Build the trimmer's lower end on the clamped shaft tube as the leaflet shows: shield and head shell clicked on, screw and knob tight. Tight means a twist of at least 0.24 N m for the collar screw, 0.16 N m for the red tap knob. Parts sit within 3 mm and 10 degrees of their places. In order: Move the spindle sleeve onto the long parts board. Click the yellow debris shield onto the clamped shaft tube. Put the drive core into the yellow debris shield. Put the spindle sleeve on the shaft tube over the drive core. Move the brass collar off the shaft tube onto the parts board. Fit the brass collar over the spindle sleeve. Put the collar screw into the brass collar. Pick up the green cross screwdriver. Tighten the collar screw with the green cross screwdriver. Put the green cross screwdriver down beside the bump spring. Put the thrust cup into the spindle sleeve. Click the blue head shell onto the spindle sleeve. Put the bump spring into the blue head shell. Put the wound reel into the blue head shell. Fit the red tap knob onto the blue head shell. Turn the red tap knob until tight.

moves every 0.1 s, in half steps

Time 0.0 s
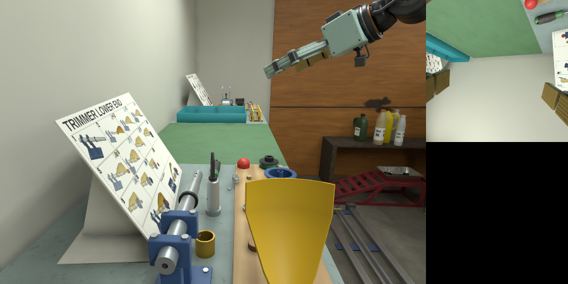C516 R549503461434544561435506424176e642354406

hold
B500497500
B500488500
B500476500
B500464500
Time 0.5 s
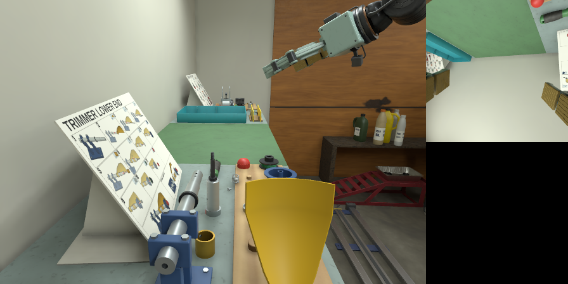C516 R550503468434544561435507425176e642354411

B500455500
B500448500
B500443500
B499441500
B499441500
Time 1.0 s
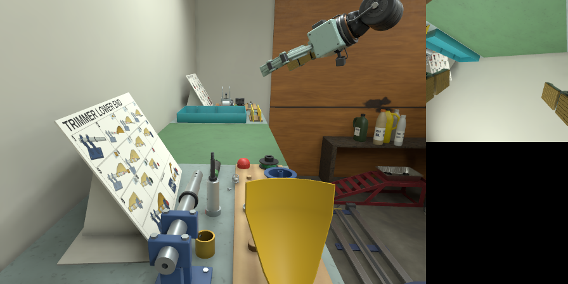C516 R552503499434544561435506424176e644354440

B500445500
B500450500
B500457500
B500467500
B500478500
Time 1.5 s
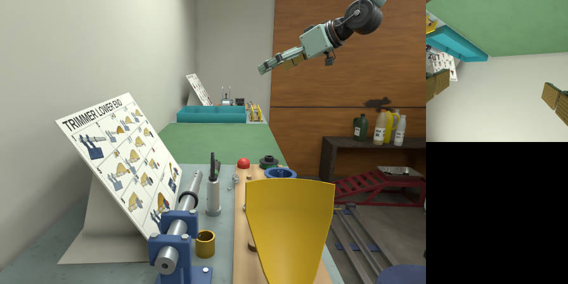C516 R554503523434544560435506424176e647354466

B500490500
hold
hold
hold
hold
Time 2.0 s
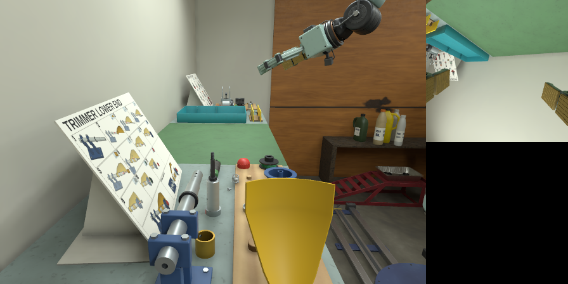C516 R554503524434544561435506424176e647354468

hold
R495506476
R487514449498498499500
R478522421497496496500
R474526407497496494488
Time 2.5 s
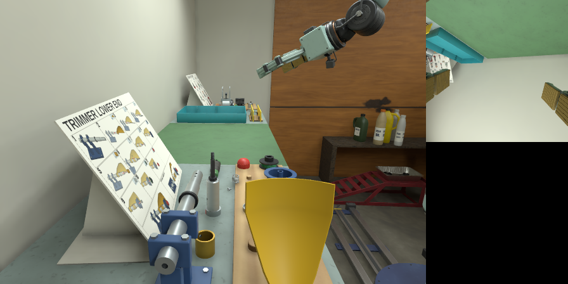C516 R551507511434546559436506423176e644355462

R469528396495494493500
R470528394494492494474
R471530392492490493500
R469532391491488491471
R470528394491488491500
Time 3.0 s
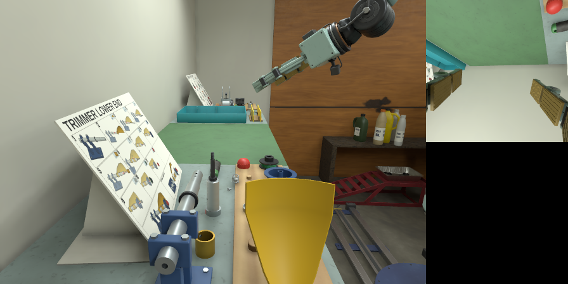C516 R543515481433553553442507419135e638359446

R470528394491488491478
R469530391490488490500
R469530391489488491476
R470528394489486491500
R468528393490486490476
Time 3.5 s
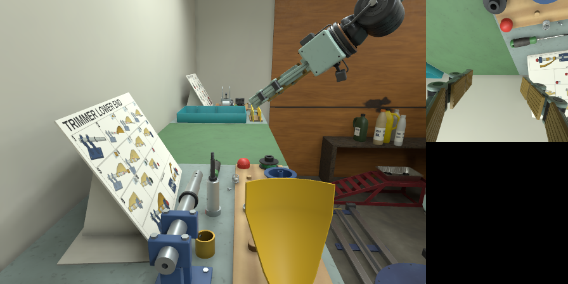C516 R535523451434562543450506414099e635362432

R468528393490486490500
R468528393489486491477
R470528394489488491500
R470528394489488491482
R468528393489488491500
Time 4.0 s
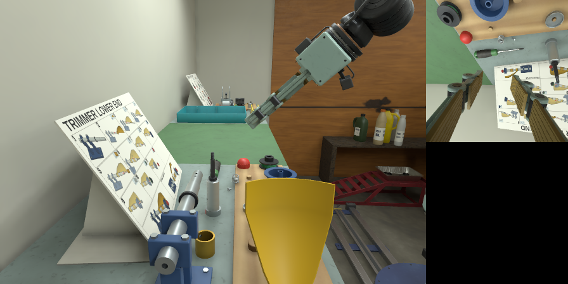C516 R527531421436570533458504409058e632368419

R470528394491488492500
R468528393491488492500
R467528395492490493500
R465528398491490495500
R465532407493492496500
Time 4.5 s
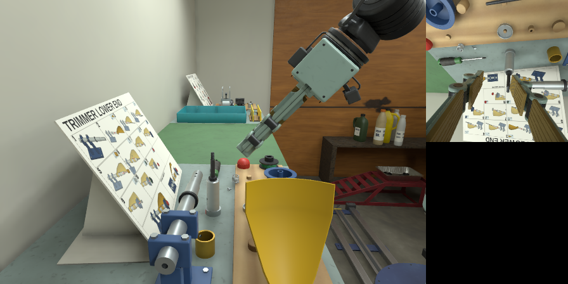C516 R519540392440576525465502407059e626376406

R467532440494494499500
R469530469
R480516491
R491504500497496501500
hold
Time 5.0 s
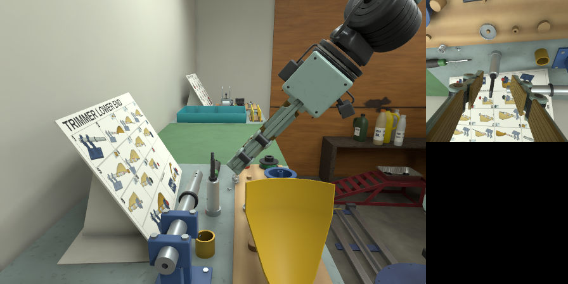C516 R514545385440577522467501406059e621382401

hold
R488516509
R475534516
R459552523
R456558526497500501500
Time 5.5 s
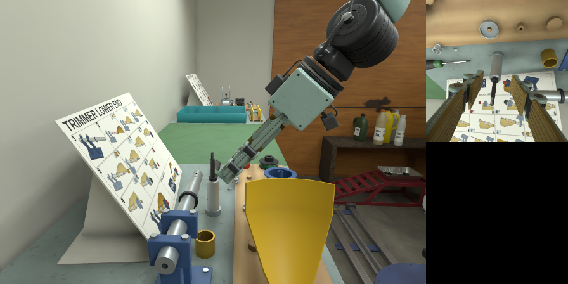C516 R508553389440577522467500406059e615387402

R458554522
R467544518
R475532511
R477526508499498502485
R484518505
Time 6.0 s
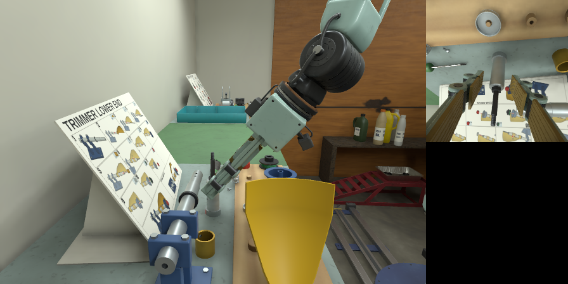C516 R500564393440577521467499406056e605397403

R491512504500500500474
R495506502
hold
hold
R500500500499500502486
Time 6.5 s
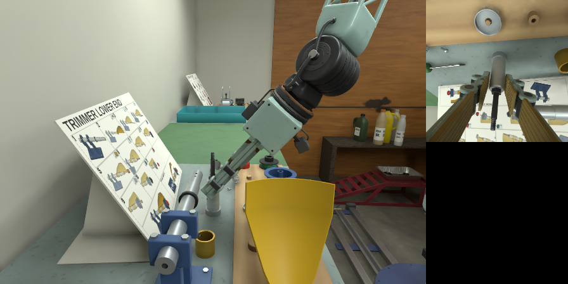C516 R498565393440577521467499406030e603398403

R500500500
hold
hold
hold
hold
R508492498496510500500
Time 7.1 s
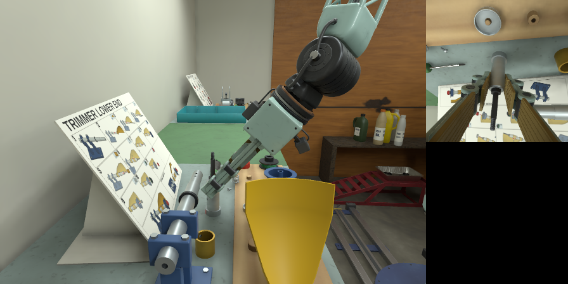C516 R498565393439577520467499406029e604398403

R516484495489520503500
R520482493484534505500
R520486493476548505500
R518492492472554505500
R517492494472554505500
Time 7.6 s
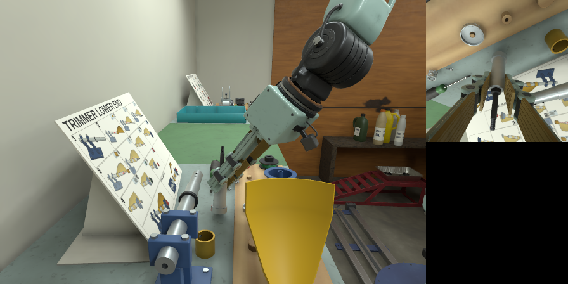C516 R503561392445579527436480425029e607396400

R516496495474554506500
R515496494475554504500
R515496494473554503500
R514496496473554503500
R512496495473554503500
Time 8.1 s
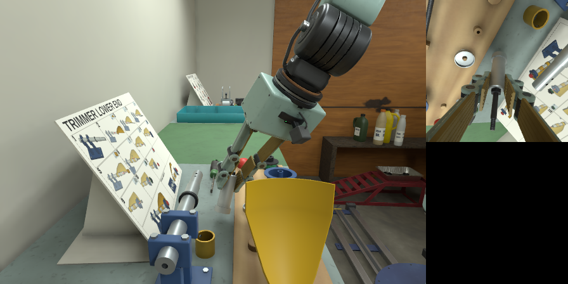C516 R508560390457585532410464475029e608396399

R512496495473554503500
R514496496473556503500
R514496496474556501500
R511498497475554500500
R511498497473554499500
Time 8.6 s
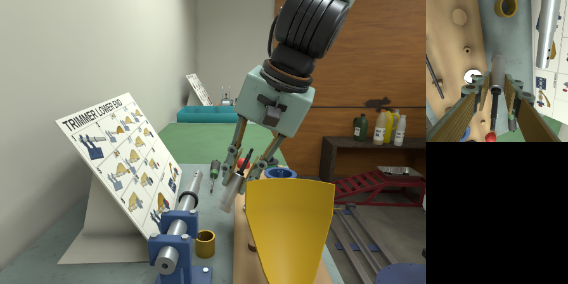C516 R511560389472591529414463534029e606396402

R512498495474554497500
R512498495474556497500
R511498497475556495500
R511498497474556493500
R511498497474556493500
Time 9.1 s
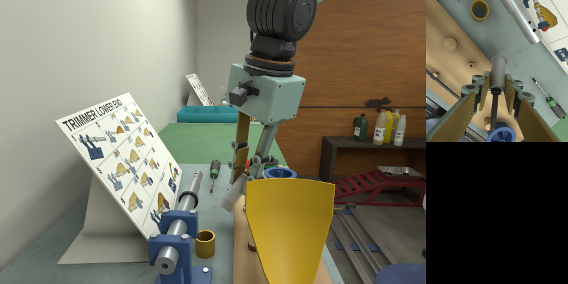C516 R515559387488598517445479581029e603396408

R511498497474556493500
R513496498475554491500
R510498499476554489500
R511500497477556485500
R511500497477556485500
